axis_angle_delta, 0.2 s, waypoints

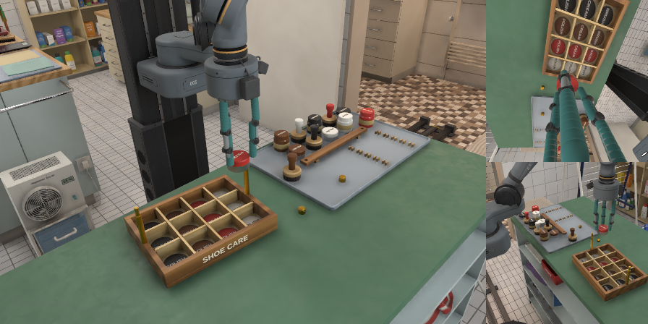R 543 -176 189, -1 1 -100, -61 -79 0, 49. Base. Camera 1102 -609 602, -66 53 -53, 65 76 -5

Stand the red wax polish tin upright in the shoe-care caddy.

position: 2.0 -4.2 -1.8; rotation: -0.06 -0.23 0.97 2.1; gripper: 4.4
base: 0.0 0.0 0.0
